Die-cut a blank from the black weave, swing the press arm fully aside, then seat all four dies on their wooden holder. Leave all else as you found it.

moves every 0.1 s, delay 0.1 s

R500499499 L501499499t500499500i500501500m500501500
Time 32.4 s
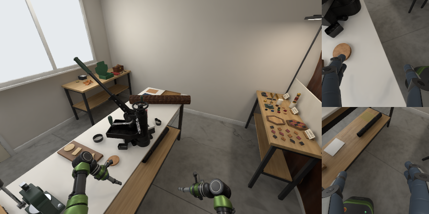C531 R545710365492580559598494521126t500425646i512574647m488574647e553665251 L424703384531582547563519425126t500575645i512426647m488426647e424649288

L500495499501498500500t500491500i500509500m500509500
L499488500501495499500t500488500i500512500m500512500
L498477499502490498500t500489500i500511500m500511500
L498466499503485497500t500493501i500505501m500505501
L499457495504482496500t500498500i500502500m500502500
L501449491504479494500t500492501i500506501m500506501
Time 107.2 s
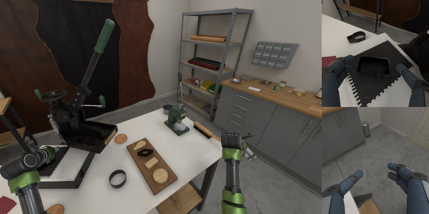C531 R618648376574567498498499400055t500464645i512536647m488536646e561654287 L348647369439567543558500582095t500557645i512444646m488444646e415655272

L497520500t500494500i500506500m500506500
L499514499t500494500i500506500m500506500
Lt500494500i500506500m500506500
Lt500499500i500501500m500501500
Lt500488500i500509500m500508500
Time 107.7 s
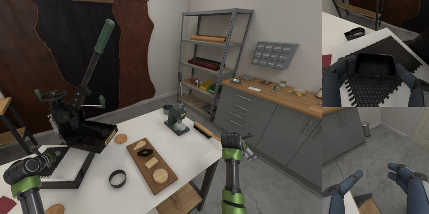C531 R618648376574567498498499400055t500464645i512536647m488536646e561654287 L346654370440567543558500581081t500550645i512451646m488451646e417656270

Lt500477498i500517499m500517499
Lt500469495i500524498m500523498
Lm500523498
Lt500470495i500526498m500525498
Lm500526498
hold
L500498499
L500488499
L500477499
L504465499
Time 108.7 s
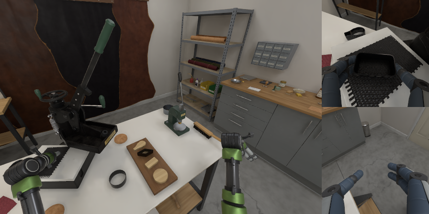C531 R618648376574567498498499400055t500464645i512536647m488536646e561654287 L347654370440567543558500581078t500547645i512452646m488452646e416656270

L511461497
L530470493500501500500
L549484489500502500500
L565497486500503500500
L572502485500503500500
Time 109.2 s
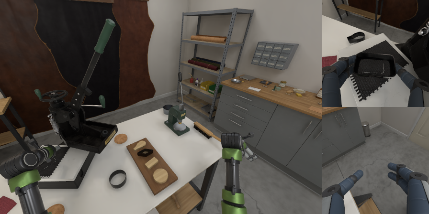C531 R618647376574567498498499400055t500464645i512536647m488536646e561654286 L354643368440567544559500581078t500547645i512452646m488452646e417655272

L575503485500504500500
L576504485
L576504486500503500500
L576504488500503500500
L576504490500504500500
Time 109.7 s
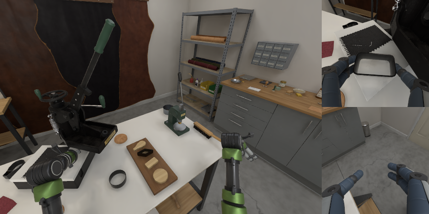C531 R618648376574567498498499400055t500464645i512536647m488536646e561654287 L382644363442567546562500578078t500547645i512452646m488452646e430662262

L576504493
L576505497500503500500
L576505501500503499500
L576506506501504499500
L576508509
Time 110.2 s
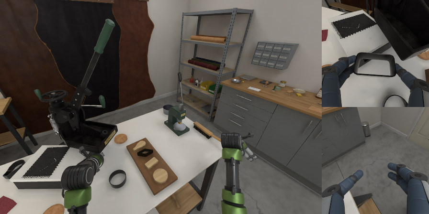C531 R618648376574567498498499400055t500464645i512536647m488536646e561654287 L412646360443567548565501576078t500547645i512452646m488452646e439664254

L575510513500504500500
L574510515500503500500
L573511518500503500500
L573512520500503500500
L573513521500503499500
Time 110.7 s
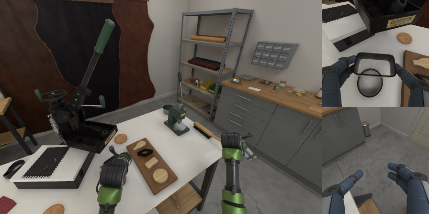C531 R618648376574567498498499400055t500464645i512536647m488536646e561654287 L441650365445567551568500573078t500547645i512452646m488452646e445663256

L572513522500504499500
L571514522
L570514523501504500500
L566515522
L559515520501503500500
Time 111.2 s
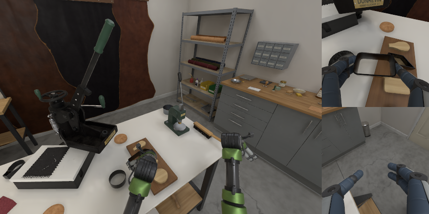C531 R618648376574567498498499400055t500464645i512536647m488536646e560654287 L470656374448567552571500570078t500547645i512452646m488452646e453661264

L542519514
L525521507500502499500
L510517502
hold
L500504499
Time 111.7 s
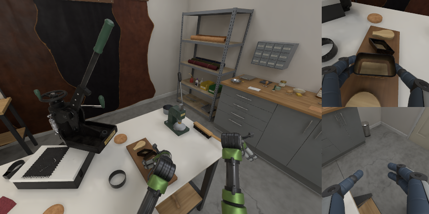C531 R618648376574567498498499400055t500464645i512536647m488536646e560654286 L486663379449567554573500569078t500547645i512452646m488452646e459658269

hold
hold
L499499499
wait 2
L498498499
L497498499
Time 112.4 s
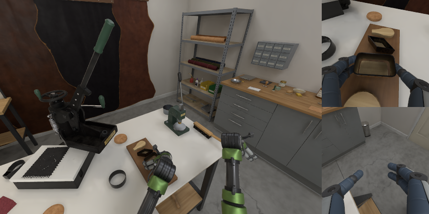C531 R618648376574567498498499400055t500464645i512536647m488536646e560654287 L486664380449567554573500568078t500547645i512452646m488452646e459658268

hold
hold
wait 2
L499501498
L499504498500501500500
L499507498
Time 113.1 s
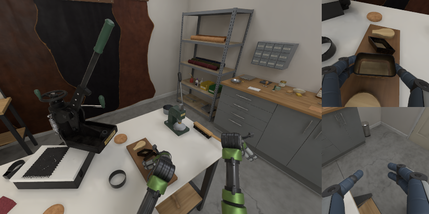C531 R618648376574567498498499400055t500464645i512536647m488536646e560654287 L486664380449567554573500568078t500547645i512452646m488452646e459658268

L499509499
L499509499
L499508499
L500507499
L500505499
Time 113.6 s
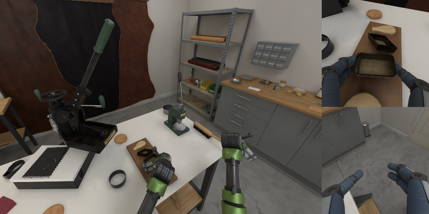C531 R618648376574567498498499400055t500464645i512536647m488536646e560654287 L486668379450567555574500568078t500547645i512452646m488452646e458659267

hold
hold
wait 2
Lt500485499i500513500m500513500
L499497499t500501500i500500501m500500501
L500489498t500502500i500499500m500499500
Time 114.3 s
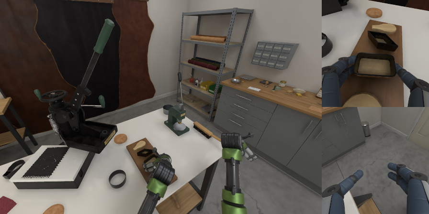C531 R618648376574567498498499400055t500464645i512536647m488536646e560654287 L486669380450567555574500568079t500547645i512451646m488451647e458659267

L501479496t500503500i500498500m500498500
L505469491500501500500t500503500i500497500m500497500
L504464485500502500500t500508500i500493500m500493500
L491469480500508499500t500514501i500488500m500488500
L474479477499515499500t500511501i500491500m500491500
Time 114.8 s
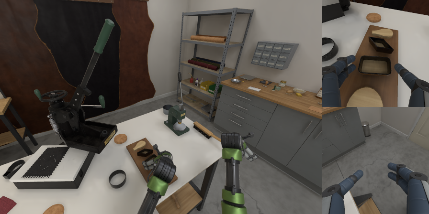C531 R618648376574567498498499400055t500464645i512536647m488536646e560654287 L487659376451567556575500566097t500557645i512443647m488443647e459659267

L458488475498520499500
L451493475498523499500
L449495475499524499500
L449496476499524499500
L450498476499524499500
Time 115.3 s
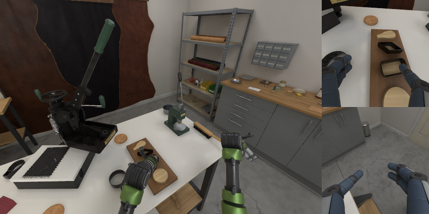C531 R618648376574567498498499400055t500464645i512536647m488536646e561654287 L470656368471569566591500541108t500563646i512439647m488439647e446664254

L450499476498524500500
L450502476498524500500
L450506476498524500500
L453512477498523499500
L457518479499521499500
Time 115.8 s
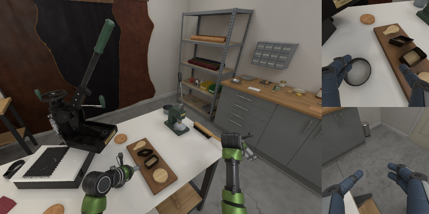C531 R618648376574567498498499400055t500464645i512536647m488536646e561654287 L451658359493571570600500509108t500563646i512439647m488439647e440665246

L465520483499517499500
L473519487499513500500
L483513491
hold
hold
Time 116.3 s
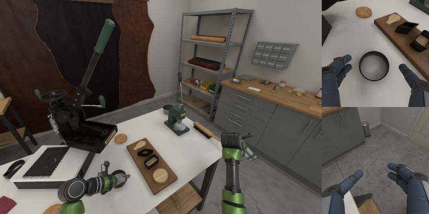C531 R618648376574567498498499400055t500464645i512536647m488536646e561654287 L441664355506572569600500492108t500563646i512438647m488439647e439665244

L499500499500501500500
hold
hold
hold
hold
hold
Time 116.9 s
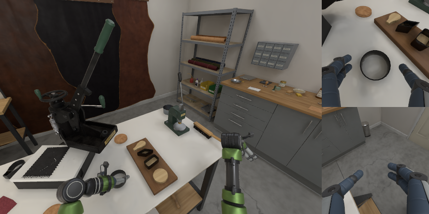C531 R618648376574567498498499400055t500464645i512536647m488536646e561654287 L440664354506572569600500491108t500563646i512438647m488439647e439665244

L501500499
hold
hold
L501500499
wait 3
L500506502t500496500i500503500m500503500
L500512505i500504500m500504500
L500519507t500496500i500504500
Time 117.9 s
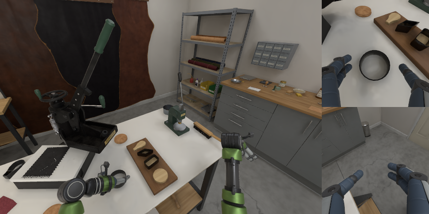C531 R618648376574567498498499400055t500464645i512536647m488536646e561654287 L441665355506572569600500491107t500563646i512439647m488439647e439665244

L500522507t500496500i500504500m500504500
L500522505t500496500i500504500m500504500
L500520503t500496500i500504500m500504500
L500513501t500496500i500504500m500504500
Lt500496500i500504500m500504500
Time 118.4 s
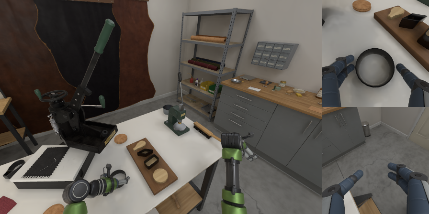C531 R618648376574567498498499400055t500464645i512536647m488536646e561654287 L441673357506572569600500491094t500556646i512445647m488445647e440665242

L499502499t500496500i500504500m500504500
Lt500495500i500505500m500504500
Lt500495500i500505500m500504500
Lt500501500i500505500m500504500
Lt500494500i500504500
Lt500483499i500512500m500512500
Lt500471497i500519499m500520499
Lt500470496i500522498m500522498
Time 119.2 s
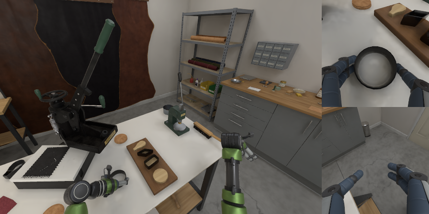C531 R618648376574567498498499400055t500464645i512536647m488536646e561654287 L441675357506572569600500491083t500551645i512451647m488451647e440665242

L500498499t500469496i500525498m500525498
L501490499
L503480498
L517473497500499500500
L533471494500498500500
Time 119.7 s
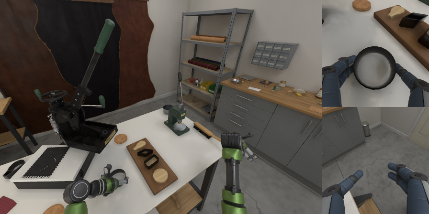C531 R618648376574567498498499400055t500464645i512536647m488536646e561654287 L441672357506572569600500491081t500549645i512451647m488451647e440665242

L549472492500497500500
L559474491501496500500
L564475491501496500500
L566476492501496500500
L567479495500496499500
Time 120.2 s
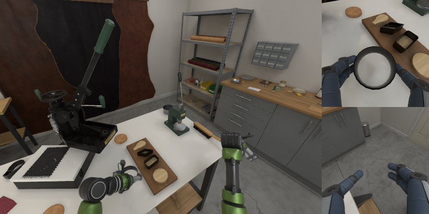C531 R618648376574567498498499400055t500464645i512536647m488536646e561654287 L461662355502572570600501496081t500549645i512451647m488451647e441665242

L568483499500495499500
L568489505500495499500
L567496510501496499500
L560504514501496499500
L550511516
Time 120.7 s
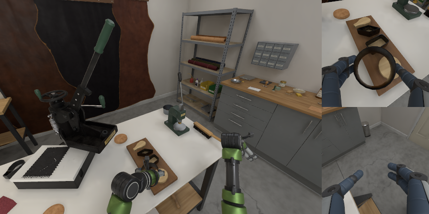C531 R618648376574567498498499400055t500464645i512536647m488536646e560654287 L490657356497572569600500503081t500549645i512451647m488451647e445664250

L533517513
L517520508
L506516502500500500500
hold
hold
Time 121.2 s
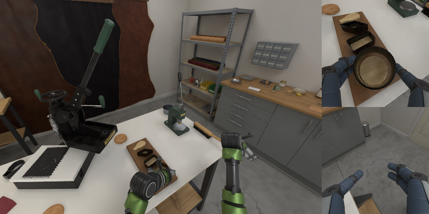C531 R618648376574567498498499400055t500464645i512536647m488536646e560654287 L498663360496572570600500505081t500549645i512451647m488451647e448664252

hold
hold
L498503499
L498506498
L498508498
L499509498
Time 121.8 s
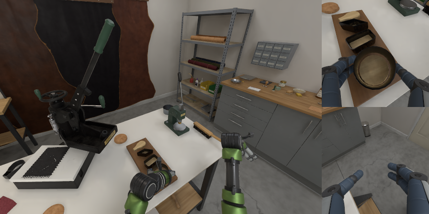C531 R618648376574567498498499400055t500464645i512536647m488536646e560654287 L498665360496572570600500505081t500549645i512451647m488451647e447664251

L499509499
L499509499
L499507499
L499505499
hold
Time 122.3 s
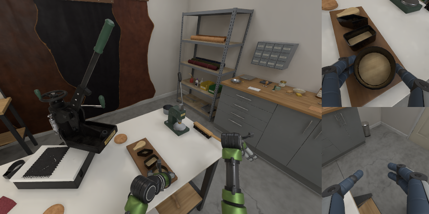C531 R618648376574567498498499400055t500464645i512536647m488536646e560654287 L498669360496572570600500505081t500549645i512451647m488451647e446664250

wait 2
Lt500477498i500519499m500519499
L499497498t500492500i500507500m500507500
L500488496t500501500i500499500m500499500
L499478494t500502500i500498500m500498500
L496466488500499500500t500503500i500497500m500497500
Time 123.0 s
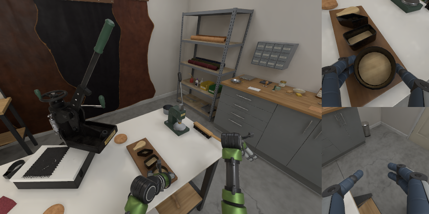C531 R618648376574567498498499400055t500464645i512536647m488536646e560654287 L498669360496572569600500505083t500550645i512450647m488450647e446664250

L489462483500498500500t500503500i500496500m500496500
L470467484500495500500t500512500i500489500m500488500
L450476490500492500500t500517500i500482500m500483500
L434484496499489500500t500514501i500486500
L426488499499488500500t500509500i500491499
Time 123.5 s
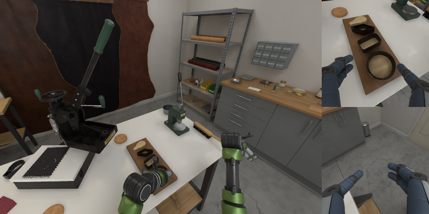C531 R618648376574567498498499400055t500464645i512536647m488536646e560654287 L491657355494572569600500509107t500562645i512439647m488438647e446664250

L424490500499487500500
L423490500499487500500i500499500
L424491500500487500500
L424490500500487500500
L424491500500487500500
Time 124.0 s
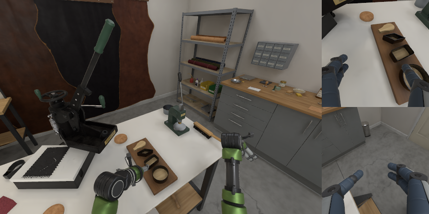C531 R618648376574567498498499400055t500464645i512536647m488536646e561654287 L461652356483573567597500525124t500571645i512430646m488430647e442665247

L423490500499487500500
L423491500499486500500
L423492500499486500500
L424493500499486501500
L424492501499486501500
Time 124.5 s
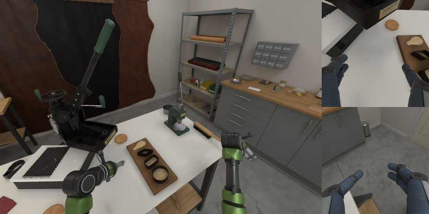C531 R618648376574567498498499400055t500464645i512536647m488536646e561654287 L431649357472574562591499541123t500571645i512430647m488430647e439665250

L424493501499486500500
L423494502500486500500
L423496503500486500500
L423496504500485500500
L424497505499485500500
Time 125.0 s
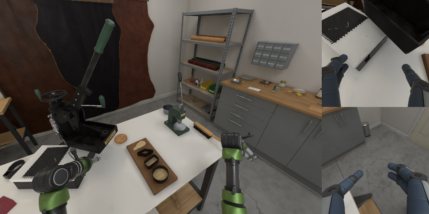C531 R618648376574567498498499400055t500464645i512536647m488536646e561654287 L401647358462574555582499557123t500571645i512430647m488430647e433663257

L424498506499484500500
L424500507499484500500
L424501508500484500500
L424501509500484500500
L424501509500483500500
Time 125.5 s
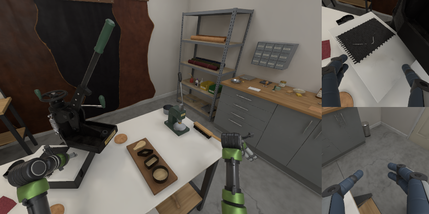C531 R618648376574567498498499400055t500464645i512536647m488536646e561654287 L371647361452575545568500573123t500571645i512430647m488430647e423659266

L424500509499483500500
L425500510499483500500
L425500510500483500500
L425500510500483500500
L425503510500483500500
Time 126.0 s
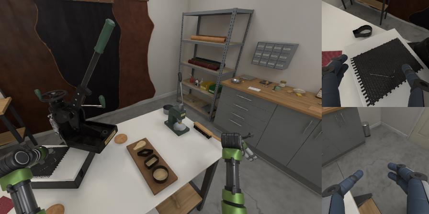C531 R618648376574567498498499400055t500464645i512536647m488536646e561654287 L341647366444576532550500587123t500571645i512430647m488430647e410652276

L426507510500482500500
L428515511500481500500
L431522512500481500500
L437530513500481500500
L445535513500482500500
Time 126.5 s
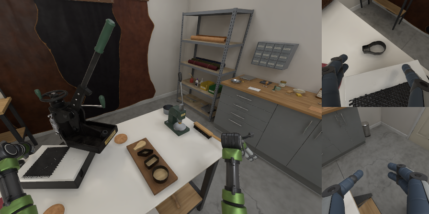C531 R618647376574567498498499400055t500464645i512536647m488536646e561654287 L312652370438577517527500596123t500571645i512430647m488430647e397640285

L458534511500485500500
L471528509501489500500
L484518505501493500500
hold
L499502501
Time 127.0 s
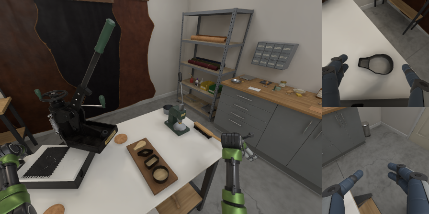C531 R618647376574567498498499400055t500464645i512536647m488536646e561654286 L295664374437577505508500600123t500571645i512430647m488430647e389628292

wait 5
L502498499
hold
L502498499
hold
hold
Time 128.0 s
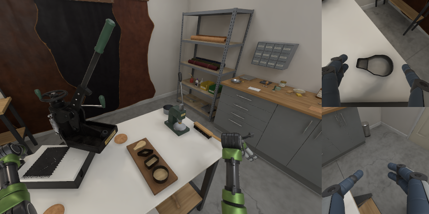C531 R618647376574567498498499400055t500464645i512536647m488536646e561654286 L294665375437577504507500600123t500571645i512430647m488430647e389627292

L499505499t500495500i500505500m500505500
L497511500500500499500
L496518500t500495500i500505500m500505500
L496521500t500495500i500504500m500505500
L498521499500500499500t500495500i500505500m500505500
L499518499t500495500m500504500
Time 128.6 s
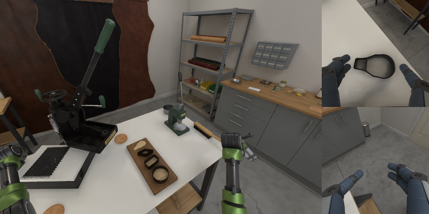C531 R618647376574567498498499400055t500464645i512536647m488536646e561654286 L293669375438578504507500600111t500564646i512436647m488437647e387625293

L500512499t500495500i500504500m500505500
Lt500495500i500505500m500505500
Lt500501500m500501500
Lt500495501m500504501
Lt500482501i500511501m500513501
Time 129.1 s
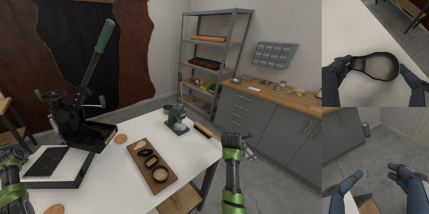C531 R618647376574567498498499400055t500464645i512536647m488536646e561654287 L292675375438578504507500600102t500560645i512442646m488441646e386624294

L501499499t500470499i500519501m500521501
Lt500468499i500523501m500524501
Lt500468498i500525501m500526500
Lt500469498
hold
L501497499
L501487499
L502475499
L505459499
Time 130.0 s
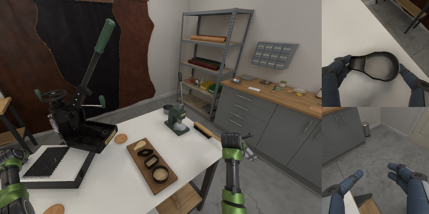C531 R618647376574567498498499400055t500464645i512536647m488536646e561654286 L293674375438578504507500600097t500556645i512442646m488442647e387624293

L512448497500501500500
L526445495500503500500
L541446492500504500500
L554451491500506500500
L561454491500506500500
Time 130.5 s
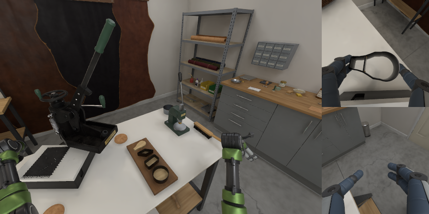C531 R618647376574567498498499400055t500464645i512536647m488536646e561654286 L300655374438578506510500600097t500556645i512442646m488442647e390629292

L565458492500507500500
L567462494500507500500
L570467496499507500500
L572471499499508500500
L574476501499508500500
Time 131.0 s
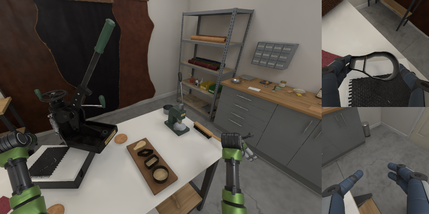C531 R618647376574567498498499400055t500464645i512536647m488536646e561654286 L328639372439578513520500598097t500556645i512442646m488442647e403641288

L574478503500508500500
L575481504500507500500
L575482505500507500500
L575482505500508500500
L575483505500508499500
